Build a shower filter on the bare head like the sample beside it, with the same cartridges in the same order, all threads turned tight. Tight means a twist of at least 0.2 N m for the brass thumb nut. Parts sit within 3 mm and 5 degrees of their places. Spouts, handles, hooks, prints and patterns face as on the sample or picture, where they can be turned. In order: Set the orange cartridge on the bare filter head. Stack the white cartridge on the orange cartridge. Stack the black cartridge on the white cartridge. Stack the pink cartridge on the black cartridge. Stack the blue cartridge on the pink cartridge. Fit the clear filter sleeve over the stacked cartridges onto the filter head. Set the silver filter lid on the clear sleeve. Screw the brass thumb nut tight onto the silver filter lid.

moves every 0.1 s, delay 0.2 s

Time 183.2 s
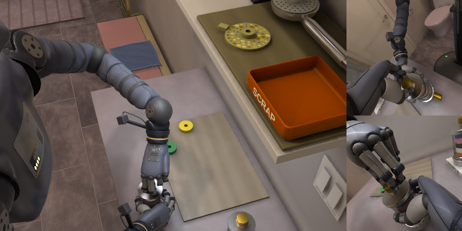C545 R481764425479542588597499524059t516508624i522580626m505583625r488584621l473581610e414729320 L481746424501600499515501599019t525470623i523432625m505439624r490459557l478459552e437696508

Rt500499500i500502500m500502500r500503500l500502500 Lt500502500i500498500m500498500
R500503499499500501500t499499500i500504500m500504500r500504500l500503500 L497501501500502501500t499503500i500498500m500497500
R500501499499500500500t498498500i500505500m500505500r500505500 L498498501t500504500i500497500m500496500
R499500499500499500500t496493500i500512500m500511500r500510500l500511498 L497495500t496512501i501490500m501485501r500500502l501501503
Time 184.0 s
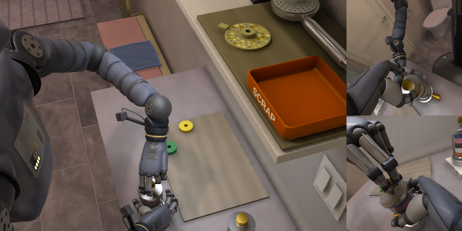C545 R481764423477544587597500525093t515492624i522600626m505600626r488601622l473597606e415729319 L480742424500600500517500599054t520485624i523415625m506417625r491460560l479461555e438695508

R508488469494500498500l499504498 L479480518500486500500t498501500m500504501r500500502
R510486461493500498500 L475481522500484500500r500500502
R511485458492500498500 L475482521500484500500l500500502
R511486460492500498500 L478484519500485500500r500500501
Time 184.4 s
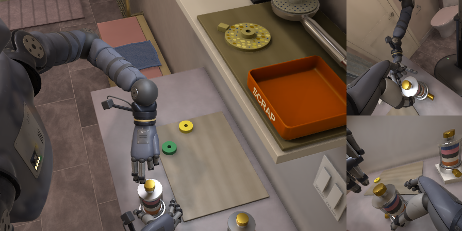C545 R484760411479551584597500524096t515490624i521602625m504602625r487603622l473599605e412728313 L473733431500600500501500600060t516490625i524415625m506415626r490460564l478461557e431688516

R508490469494500499500 L484488515500489500500
R506493479497499499500 L489492510500493501500l501500501
R503496490 L495496505500496501500
R502499498499500500500 L499499502
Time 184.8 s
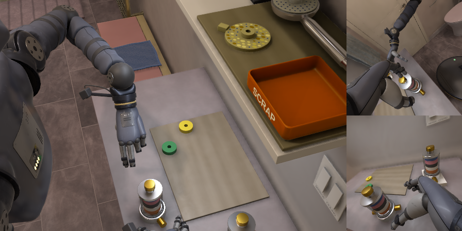C545 R488756396480559578597500524096t515491624i521602625m504602625r487603622l473600605e412724302 L465727438501600500482500598060t515491625i524415625m507415626r490460566l478461559e416674526

hold
R500500500
hold
hold
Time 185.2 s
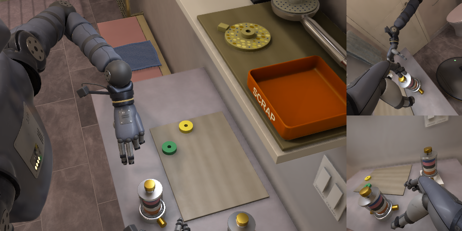C545 R489755393480560577597500525095t515492624i521602625m504602625r487603622l473600605e413723300 L464726439500600500479500598060t515491625i524415625m507415626r490460566l479461560e414670527

hold
hold
hold
hold
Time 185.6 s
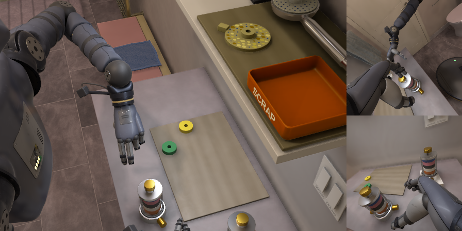C545 R489755393480560577597500525096t515491624i521602625m504602625r487603622l473600604e413723299 L464726439500600500479500598060t515491625i524415625m507415626r490460566l479461560e414671527

hold
hold
hold
hold
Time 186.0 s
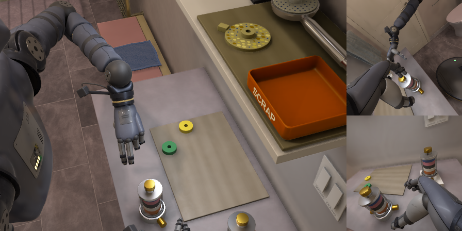C545 R489755393480560577597500525096t515491624i521602625m504602625r487603622l473600604e413723299 L464726439500600500479500598060t515491625i524415625m507415626r490460566l479461560e414671527

done
